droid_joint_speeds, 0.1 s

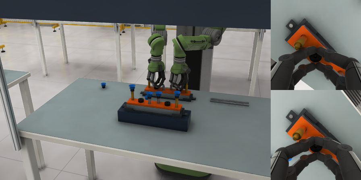R joints -11 -6 34 80 129 136 5, 470 -123 64, 0 0 -100, -70 71 0, 0, tips 19 -6 143, 18 2 143, -18 5 145, -18 -3 142. L joints -26 -5 47 59 135 127 -64, 470 7 65, 0 0 -100, 71 -71 0, 0, tips 18 8 142, 18 -6 146, -18 -7 143, -18 7 145. Torso joints 823. Base. Camera 1905 266 726, -85 -31 -42, -33 94 -3

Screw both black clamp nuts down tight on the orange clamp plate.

[-0.01, -0.01, 0.00, 0.01, -0.01, 0.00, 0.00, 1.00, 0.000, 0.000, 0.000, 0.000, 0.000, 0.000, 0.000, 0.000, 0.000, 0.000, 0.016, -0.008, 0.00, -0.01, 0.01, 0.01, 0.00, 0.00, 0.00, 1.00, 0.000, -0.012, 0.006, 0.000, 0.020, -0.003, 0.000, 0.010, -0.009, 0.000, -0.027, -0.005, 0.001, 0.000, 0.000, 0.00]
